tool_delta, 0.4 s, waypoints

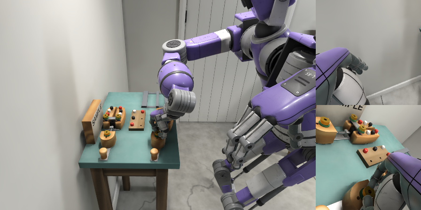R 4 525 643, 0 100 -1, -52 0 85, 5, tips 18 32 106, 19 60 108, 7 44 64, -10 42 57. L 172 241 265, 1 100 0, 99 -1 17, 96, tips 15 12 123, 21 -106 124, 4 -106 125, -13 -107 122. Base. Camera 573, 0 52 85, 100 0 0

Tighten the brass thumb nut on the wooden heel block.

R500499500499500601495t501509495i501490495m500501500r500501499 L501500500500501501500 B500500500
